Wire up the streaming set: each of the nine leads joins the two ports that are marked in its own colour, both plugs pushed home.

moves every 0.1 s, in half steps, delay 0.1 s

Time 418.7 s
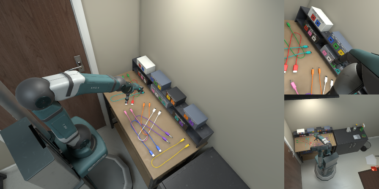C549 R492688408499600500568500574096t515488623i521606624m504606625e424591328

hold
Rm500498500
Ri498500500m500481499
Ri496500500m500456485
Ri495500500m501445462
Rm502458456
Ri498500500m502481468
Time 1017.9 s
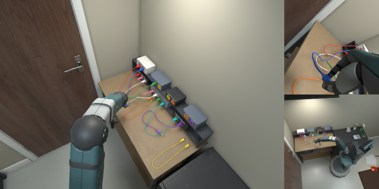C549 R476709406519598502484501599002t516536624i515560626m507545563e467604306

R461584542501510514500t502517494
R468580534501510512500
R473576528502508509500
R482568519502504506500
R487560512501502504500
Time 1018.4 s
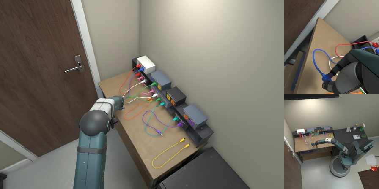C549 R467731415510600501492500600002t516535624i516559626m507545563e465619319

R492548509t502515495i503485495m500500499
R496538505t501510497i502490497
R498526501500500500500t501508498i501492498
R500518500
R500510500
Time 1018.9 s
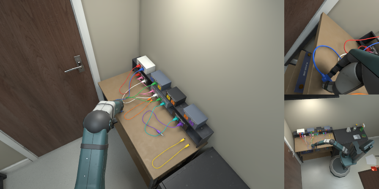C549 R466739416509600500493500600003t516535624i516560626m507545562e465626323

Rt501509497m500500501
Rt501511497i501490497
Rt502513496i502488496
R500504500499498498500i502487496
R497506500502484489500t501512496i502488496
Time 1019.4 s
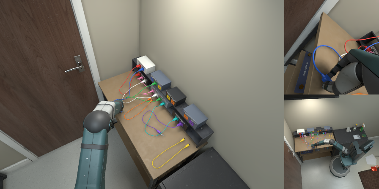C549 R466739416509600501492500600003t516535624i516559626m507545563e465626323

R494508499502470479500t501511497i502490497
R493508500504464475500t501510497i501492497
R492508499507464472500t501509498i501493498
R493510498508464471500t501508497i501494498
R494510499510464470500t501507498m500499501
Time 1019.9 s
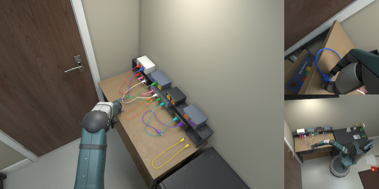C549 R466739416530595513462499593003t516534624i516560626m507545563e463625323

R496510501513466470500t500507498
R494512502516468471500i501494499m500499502
R494512502518470471500t501507499
R494512502520472470500t501507498i501495499
R495512504524474469500t501507498m500500501
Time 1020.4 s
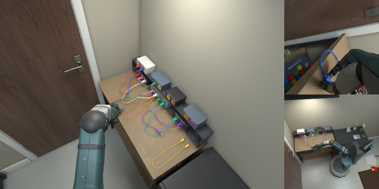C549 R465740418547580538437499578003t515533625i516559626m507544565e461626324

R494512505524474469500
R494512505520476467500m500500501
R495510506516476465500
R494508509512476463500
R496506508508476461500
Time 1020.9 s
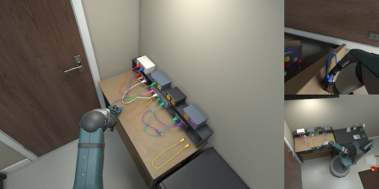C549 R464740420556551565421510560003t515533625i516559626m507544566e459631326

R496506508506476461500
R498506507507478462500
R498504504504486475500
hold
R501502502
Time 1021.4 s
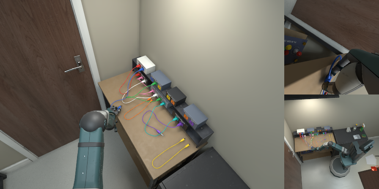C549 R463740422557536573418526551003t515533625i516559626m507544566e458633327

hold
Rt502510497i501494498m500500501
Rt503517495i502487496
R501498502t503524491i503480492m499500500
R504482502t504525490i504478491m500500498
R508464504500502500500t503525490m500500497
R517446510501504502500t502518494i503484494
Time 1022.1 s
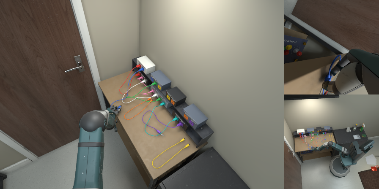C549 R464736422558537573418526551001t516535624i516559626m507544565e459630326

R526436518501506502500t501511497i502489497m500501498
R538426527500508503500t501512496m500501498
R548420531501510504500
R558420537502512506500
R561422542502514506500
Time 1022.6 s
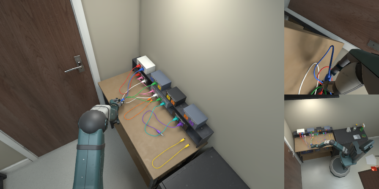C549 R475717430562538569422523558002t516535624i516560627m507545563e463621320

R565424547503514508500
R567428547504514509500i502487495
R569432549506516511500t502515495i502484494
R567438550507516512500t501516494i503480492
R569456553509518518500t501519494i503479492
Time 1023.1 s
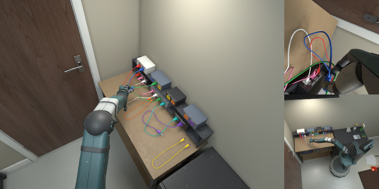C549 R493698443567542561429513569002t516535624i516559626m507545562e470620319

R566478555511520522500t501521492i504477490
R559512549510516520500t502523491i505475489
R549536539507512512500
R542538529505508506500
R539528526504506502500
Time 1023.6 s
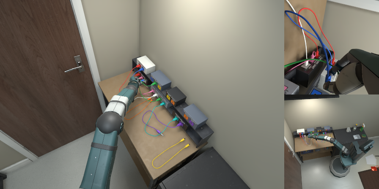C549 R507700454568548555438499578002t512535624i516558626m507545562e476634326

R534518522503504500500t505520493i504479492
R525512516t504514496i503485495
R513504508500502500500t503511497i501487496
R504500502
hold
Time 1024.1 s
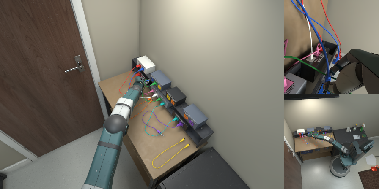C549 R514704458570548553441497580003t513534625i516559626m507545562e479641329

hold
hold
hold
R498500501
hold
hold
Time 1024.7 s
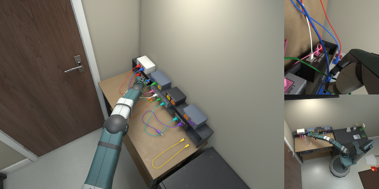C549 R513704458570548553440497580003t513534625i516558626m507545562e479642329

hold
R501498502501502504500
R505498504503506510500
R508498504503508518500
R508496504504510519500
R508496504504508515500
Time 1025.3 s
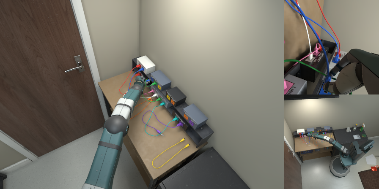C549 R515704459567554551445490583003t513534625i516558626m507545562e479643329

R508498504
R508498504
R506500505
R506500505
R508500504
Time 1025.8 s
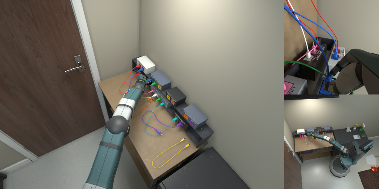C549 R517703460566556550448487584003t513534625i516558626m507545562e480646330

R508498504500500500500
R509498506t503514496i502486495
R509502506t503516495i503484494
Rt503519494i503482493
R504500502502500499500t503521493i504480492
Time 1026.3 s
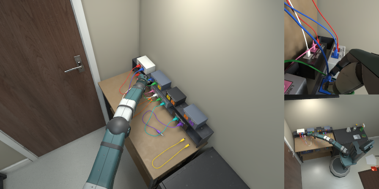C549 R518703461566556549448487585003t514534625i516558626m507545562e481648330

Rt503523492i504478491
R501502502500500500500t504525490i504476489
Rt503525490
hold
hold
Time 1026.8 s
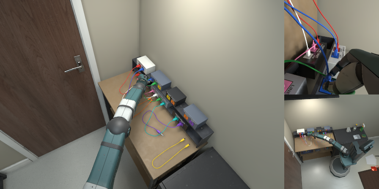C549 R518703461567556549448487584002t514535625i516558626m507545562e481648330

hold
Rt504527489i505473488
R504500502t505529487i506471486
R505500504t505530487
hold
R507500502
R508500504
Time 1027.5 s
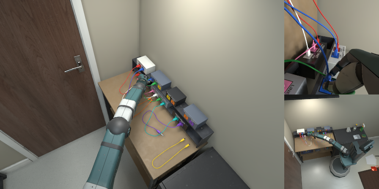C549 R518703461567556549448487584002t514535625i516558626m507545562e481648330

R508500504
R508500504
R511500504
hold
R511500504
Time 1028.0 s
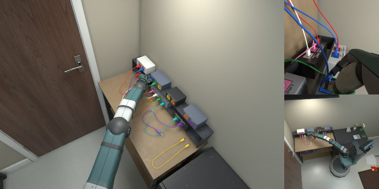C549 R519703461567556549448488585002t515535625i516558626m507545562e481649330

R512500506
hold
R513502508
R515502506500502500500
hold
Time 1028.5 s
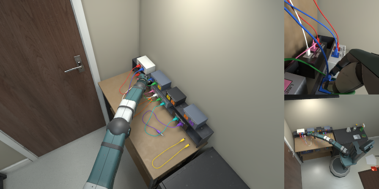C549 R519703462567556549448488585002t515535625i516558626m507545562e481650330

hold
hold
hold
R506500501503500500500
R500500497
